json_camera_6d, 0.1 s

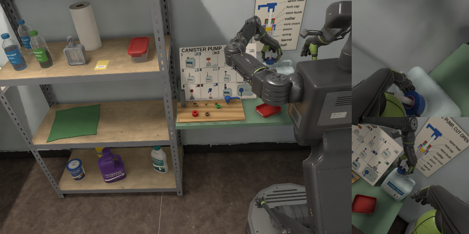R 570 -243 1233, 8 76 65, -4 -64 76, 96, tips 15 -12 123, 21 106 124, 4 106 125, -13 107 122, -28 104 102. L 509 -311 1551, 9 76 65, -98 -4 19, 42, tips 12 -18 124, 24 -75 126, 6 -76 125, -10 -43 56, -22 -41 51. Base. Camera 1742, -9 -76 -65
{"right": {"position": [0.570, -0.243, 1.233], "rotation": [-0.996, 0.089, 0.022, -0.041, -0.645, 0.763], "gripper": 0.096, "thumb": [0.015, -0.012, 0.123], "index": [0.021, 0.106, 0.124], "middle": [0.004, 0.106, 0.125], "ring": [-0.013, 0.107, 0.122], "little": [-0.028, 0.104, 0.102]}, "left": {"position": [0.509, -0.311, 1.551], "rotation": [-0.168, 0.654, -0.737, -0.981, -0.041, 0.188], "gripper": 0.042, "thumb": [0.012, -0.018, 0.124], "index": [0.024, -0.075, 0.126], "middle": [0.006, -0.076, 0.125], "ring": [-0.010, -0.043, 0.056], "little": [-0.022, -0.041, 0.051]}, "base": [0.000, 0.000, 0.000]}

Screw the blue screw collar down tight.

{"right": {"position": [0.570, -0.243, 1.233], "rotation": [-0.996, 0.090, 0.023, -0.041, -0.645, 0.763], "gripper": 0.096, "thumb": [0.015, -0.012, 0.123], "index": [0.021, 0.106, 0.124], "middle": [0.004, 0.106, 0.125], "ring": [-0.013, 0.107, 0.122], "little": [-0.028, 0.104, 0.102]}, "left": {"position": [0.508, -0.310, 1.552], "rotation": [-0.050, 0.653, -0.755, -0.995, 0.035, 0.096], "gripper": 0.050, "thumb": [0.013, -0.014, 0.124], "index": [0.024, -0.079, 0.126], "middle": [0.006, -0.079, 0.125], "ring": [-0.010, -0.042, 0.056], "little": [-0.022, -0.041, 0.051]}, "base": [0.000, 0.000, 0.000]}
